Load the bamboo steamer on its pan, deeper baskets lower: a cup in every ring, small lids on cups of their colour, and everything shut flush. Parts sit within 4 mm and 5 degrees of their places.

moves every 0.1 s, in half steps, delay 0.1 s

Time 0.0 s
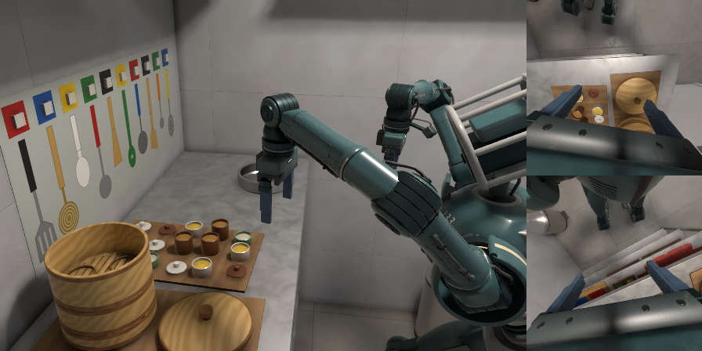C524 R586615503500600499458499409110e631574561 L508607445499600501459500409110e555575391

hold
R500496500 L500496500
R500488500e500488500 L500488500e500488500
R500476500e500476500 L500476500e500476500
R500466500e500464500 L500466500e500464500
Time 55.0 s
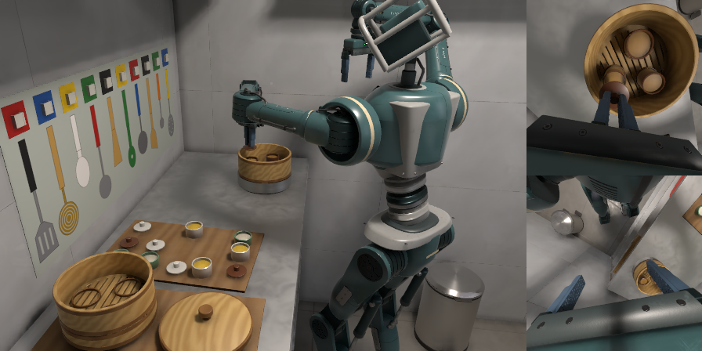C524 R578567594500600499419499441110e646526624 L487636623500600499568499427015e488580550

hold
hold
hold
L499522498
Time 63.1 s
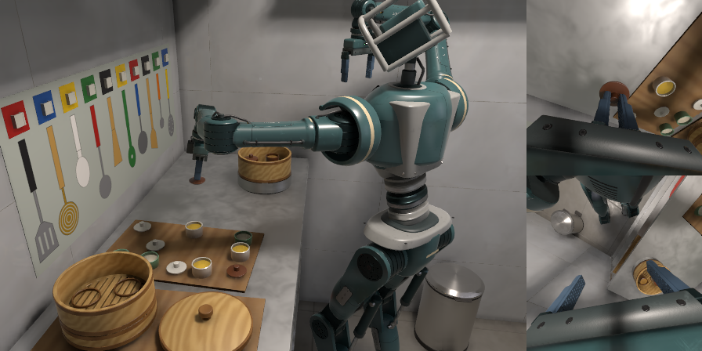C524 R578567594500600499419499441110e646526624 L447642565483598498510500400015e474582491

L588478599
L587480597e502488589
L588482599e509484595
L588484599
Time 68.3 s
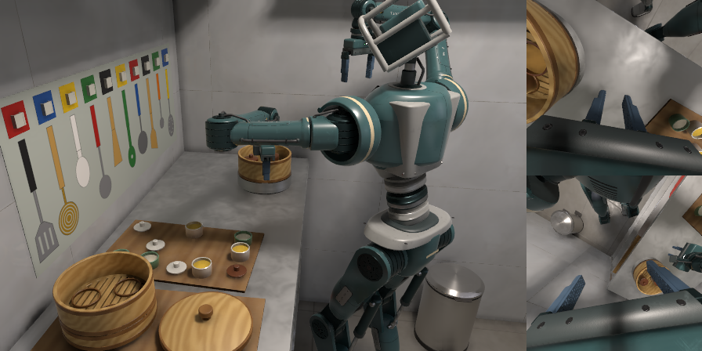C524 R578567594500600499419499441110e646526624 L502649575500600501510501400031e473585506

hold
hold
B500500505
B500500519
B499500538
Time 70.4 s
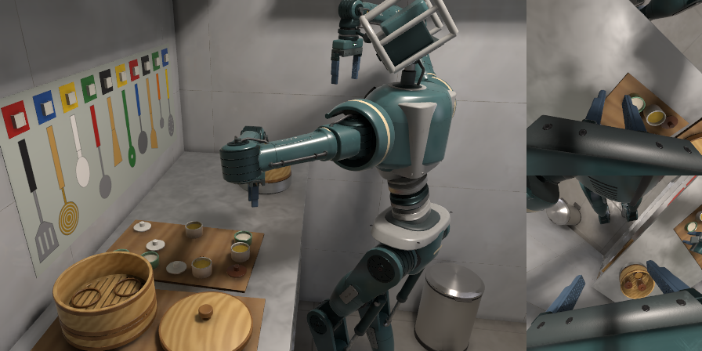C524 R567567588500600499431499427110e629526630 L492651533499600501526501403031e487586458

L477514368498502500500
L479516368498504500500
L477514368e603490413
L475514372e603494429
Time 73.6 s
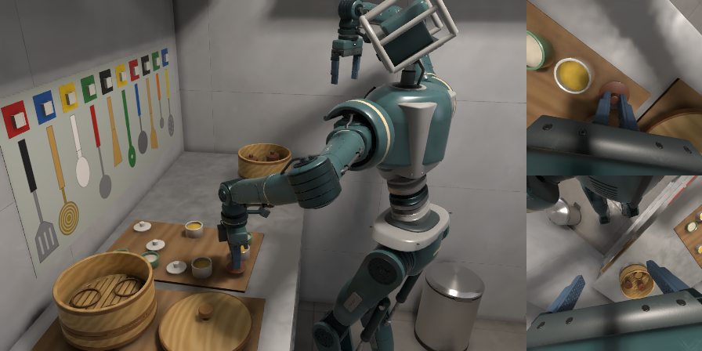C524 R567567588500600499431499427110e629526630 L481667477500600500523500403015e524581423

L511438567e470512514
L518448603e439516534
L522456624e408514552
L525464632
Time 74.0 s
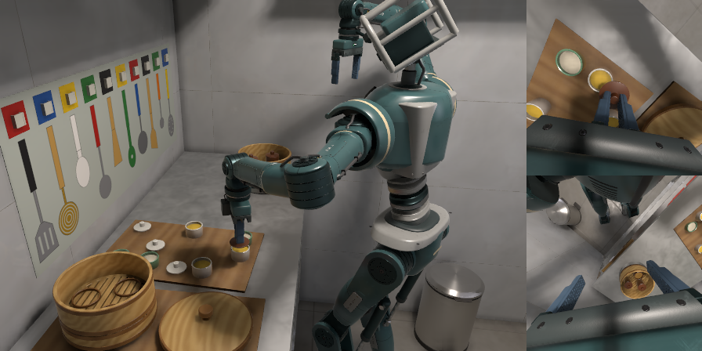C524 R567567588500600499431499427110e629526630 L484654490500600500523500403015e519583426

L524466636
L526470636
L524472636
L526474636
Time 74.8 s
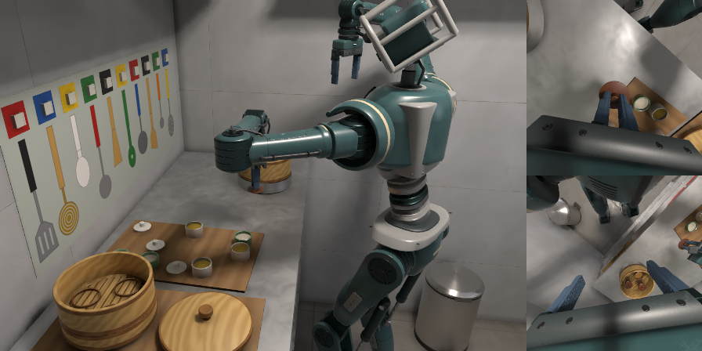C524 R567567588500600499431499427110e629526630 L494641546501600499523499403015e481583473

L526482637
L524482638502500502500
L524484638
L527488639
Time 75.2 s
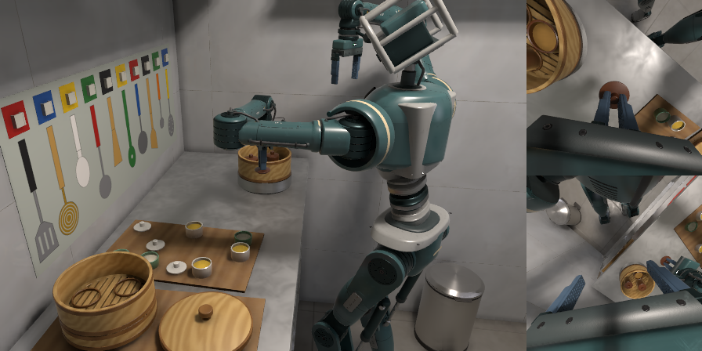C524 R567567588500600499431499427110e629526630 L500637575500600499523499403015e479581503

L526492636
L522496626
L515504597
L510512565
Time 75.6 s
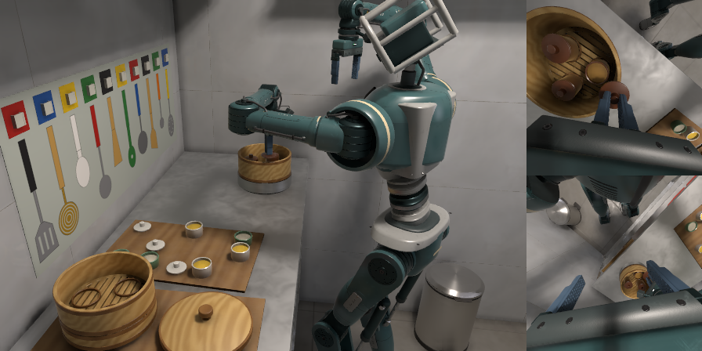C524 R567567588500600499431499427110e629526630 L505635600500600499523499403015e487581530

L504510532
L500504510
hold
hold
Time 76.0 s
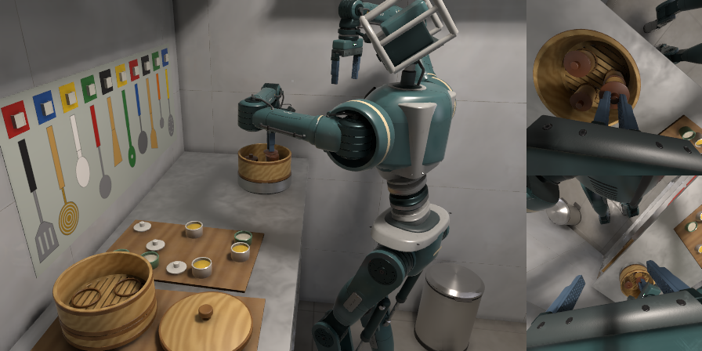C524 R567567588500600499431499427110e629526630 L507636612500600500523500403015e492582538

hold
L498524498
L496548499
L496554499
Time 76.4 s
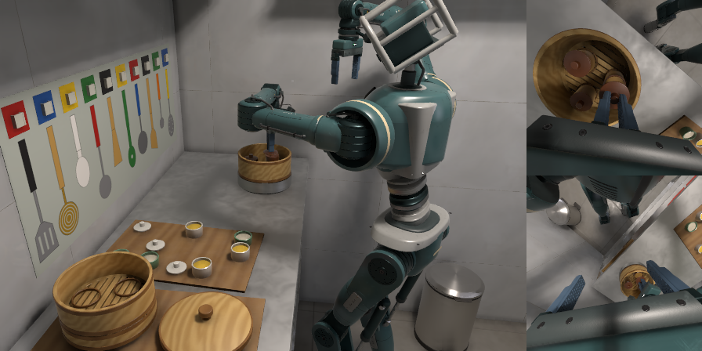C524 R567567588500600499431499427110e629526630 L507638611500600500523500403015e492583538

L498542498
L500532500
L500526500
L500514500
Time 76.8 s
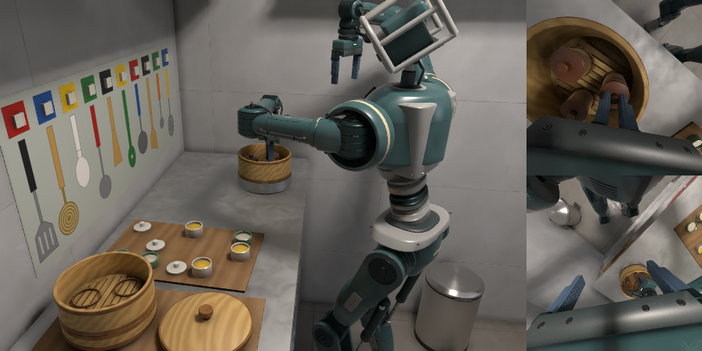C524 R567567588500600499431499427110e629526630 L506647611500600500523500403015e492587538

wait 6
L500500500
hold
hold
hold
L500500500500500500510
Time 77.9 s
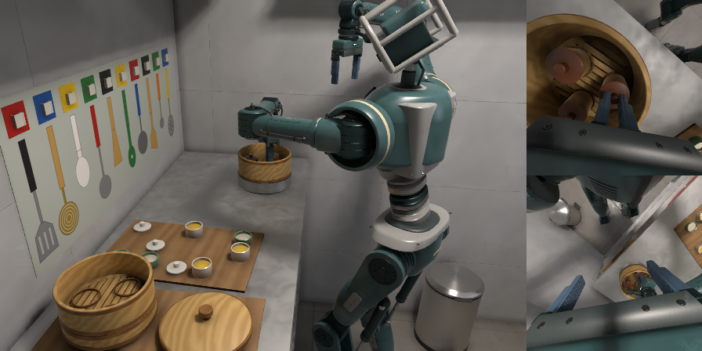C524 R567567588500600499431499427110e629526630 L506649611500600500523500403015e492588538

hold
hold
hold
L500492500
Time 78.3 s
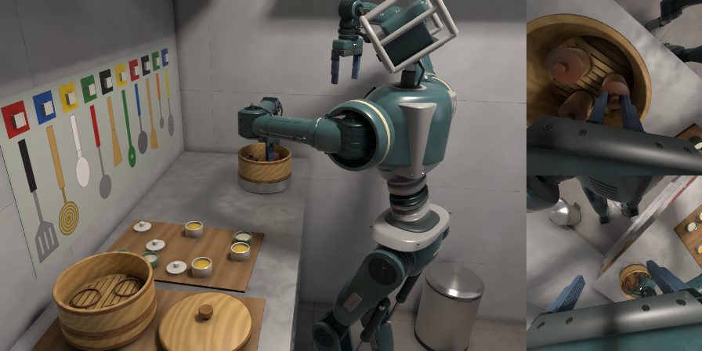C524 R567567588500600499431499427110e629526630 L506649611500600500523500403025e492588538

L500470500
L497450493
L490444471
L479452443500498500500
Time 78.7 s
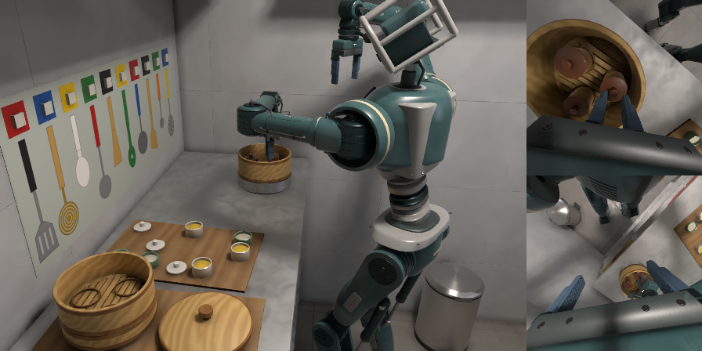C524 R567567588500600499431499427110e629526630 L506642610500600500523500403025e491585537

L464466407500492500500
L453482383500486500500
L451492371500482500500
L450498369498480498500
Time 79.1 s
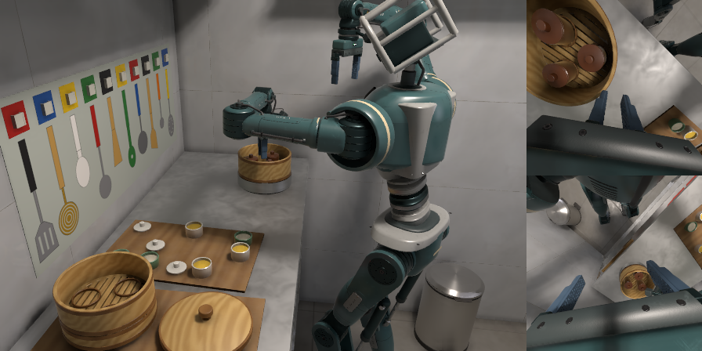C524 R567567588500600499431499427110e629526630 L498636590500600501529501404025e483582520

L450500369498480498500
L450502367498480498500
L450504367498478500500
L450506367498478500500
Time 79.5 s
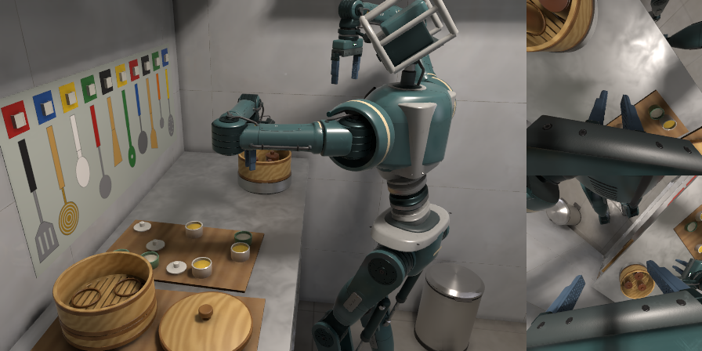C524 R567567588500600499431499427110e629526630 L488636563500600500543500410025e478582492

L448506369500480500500
L448506369500480500500
L450504369498478500500
L451504371498478498500
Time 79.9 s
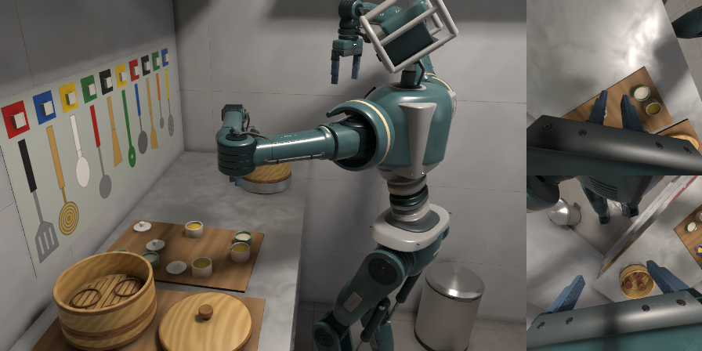C524 R567567588500600499431499427110e629526630 L478637539500600501554501416025e485584463

L451504371498480498500
L450506369500480500500
L450504369500480500500
L448504369498480500500
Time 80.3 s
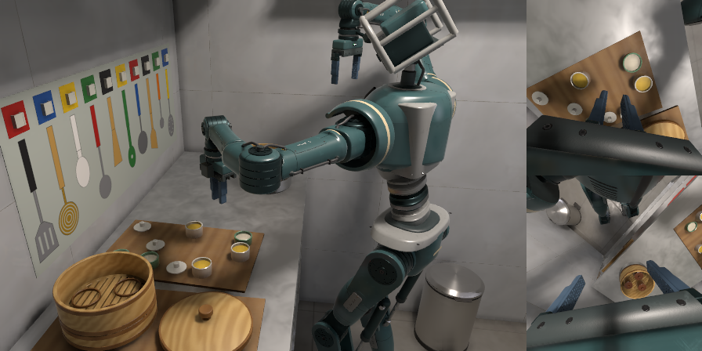C524 R567567588500600499431499427110e629526630 L466638508500600501568500427025e498584442

Re500500500 L449504371498480500500e558504450
L451504371498478500500e551508460
L451502371500478500500e545506469
L450502369498480500500e534502477
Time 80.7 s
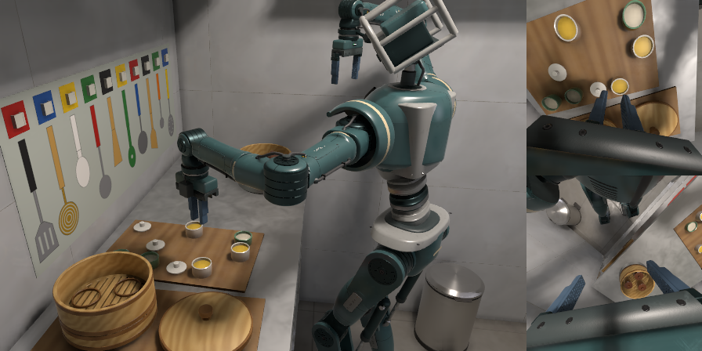C524 R567567588500600499431499427110e629527630 L456638481500600500578500438025e510584431

L448502369498480500500e524500485
L448502369498480500500e513500491
L448502369498480500500e502500500
L451502371498484502500
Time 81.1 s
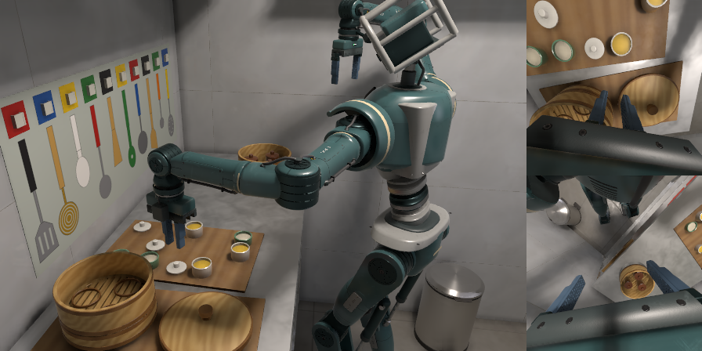C524 R567568588500600499431499427110e629526630 L445639453501600501586500450025e516585427

L450500375498488502500
L455500391498490500500
L466500419498494500500
L478500451498496500500
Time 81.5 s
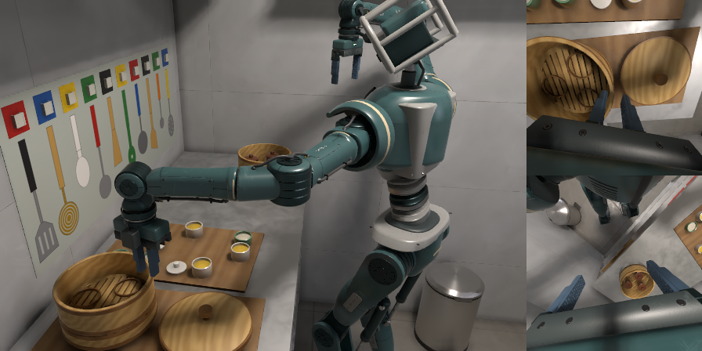C524 R567567588500600499431499427110e629527630 L436639429501600500591500458025e512584430

L488500480
hold
L498500500
hold
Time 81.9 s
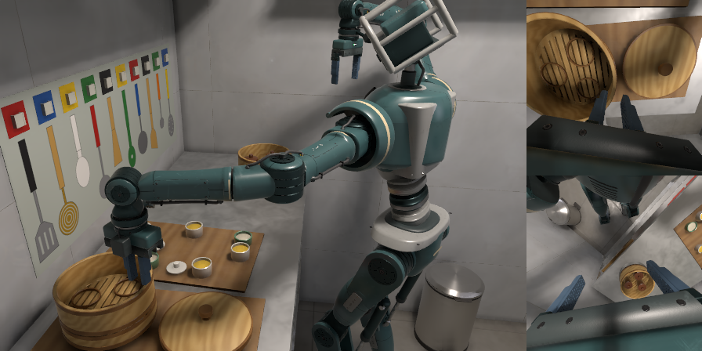C524 R567567588500600499431499427110e629527630 L434639424501600500591500459025e509584432

hold
hold
L498516500
L498536500
L496552501500502502500
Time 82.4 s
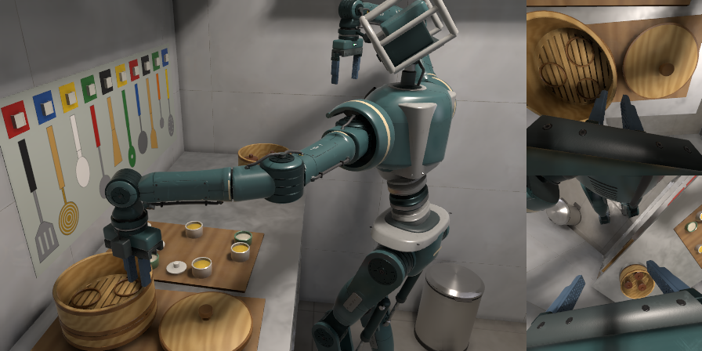C524 R567567588500600499431499427110e629527630 L434640424500600500591500459025e509584432

L498556500
L500550500
L500536500500500500475
L500520500
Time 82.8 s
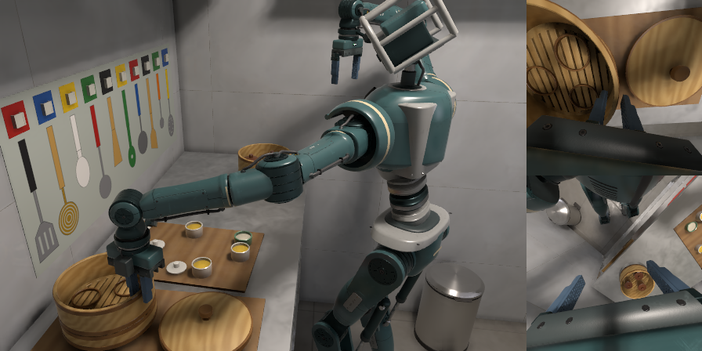C524 R567567588500600499431499427110e629527630 L434652424500600500591500458025e508584433

L500508500
L500502500
hold
hold
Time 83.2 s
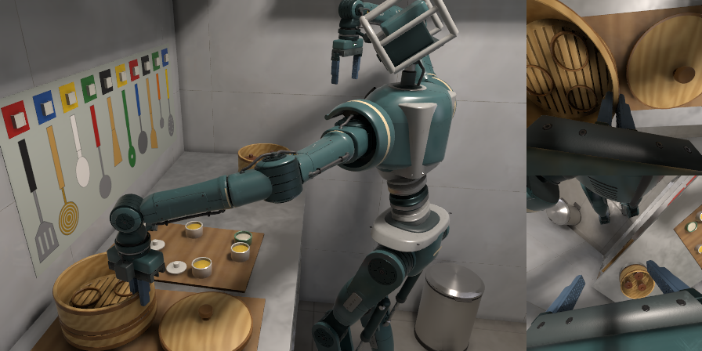C524 R567567588500600499431499427110e629527630 L433654424499600500591501459008e507584434

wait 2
L500478500
L501456504
L505450515
Re498500500 L514458530e525504481
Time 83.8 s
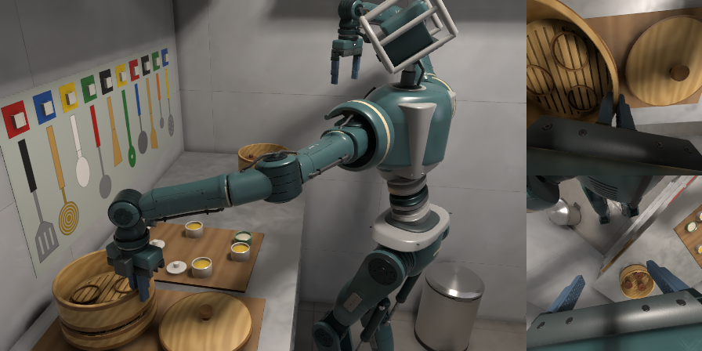C524 R567567588500600499431499427110e629527630 L434650424500600499591499458008e507584433

L528464560
L542468592
L554470612
L560472621
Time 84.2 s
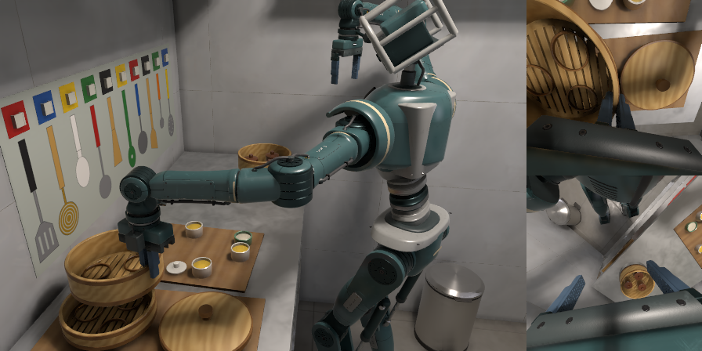C524 R567567588500600499431499427110e628527630 L439642436500600499591500458008e514584429

L561474625e518502488
L559478627e506506497
L559480627e493504503
L559482629e482500514
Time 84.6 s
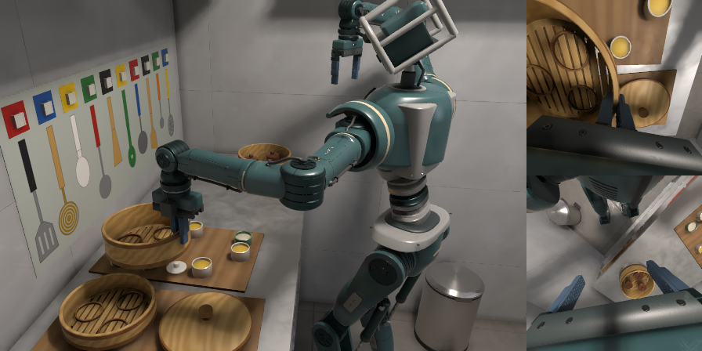C524 R567568588500600499431499427110e628527630 L451637461500600499591500458008e518584426

L561482629e471498520
L561484629e460500526
L559486629
L559488629
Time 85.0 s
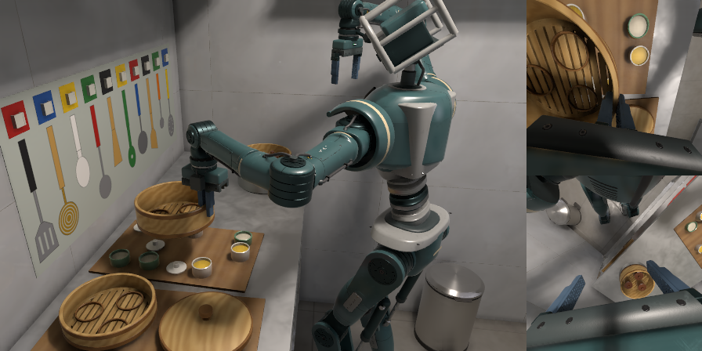C524 R567567588500600499431499427110e628527630 L464633487500600499591500458008e512584430

L559488627
L561488627
L561488627
L561490625e431490599
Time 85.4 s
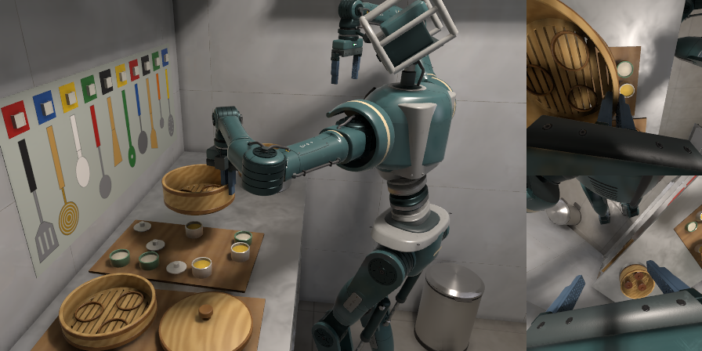C524 R567567588500600499431499427110e628527630 L477631514500600499591499458008e498583443

L559492625e436484612
L559492627502498502500
L559492627
L561492627
